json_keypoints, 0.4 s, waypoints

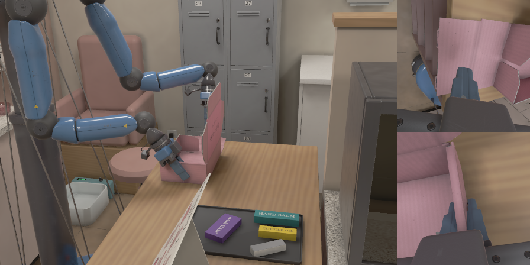R 491 -102 32, 60 -1 -80, -2 -100 0, 13. L 492 277 71, 6 -46 -89, -6 -89 46, 0. Base. Camera 856 -1397 730, -22 90 -38, 97 22 -3
{"right": {"points": [419.9, -100.8, 127.9, 491.6, -85.0, 31.6, 491.1, -118.1, 31.4]}, "left": {"points": [485.7, 331.8, 177.2, 491.8, 267.8, 75.4, 493.0, 285.6, 66.3]}, "base": [0.0, 0.0, 0.000]}

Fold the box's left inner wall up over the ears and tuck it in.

{"right": {"points": [418.9, -101.5, 116.3, 490.9, -92.6, 20.2, 490.6, -112.7, 20.1]}, "left": {"points": [495.6, 388.0, 160.4, 503.9, 313.4, 66.2, 505.5, 331.3, 54.6]}, "base": [0.0, -0.1, -0.001]}
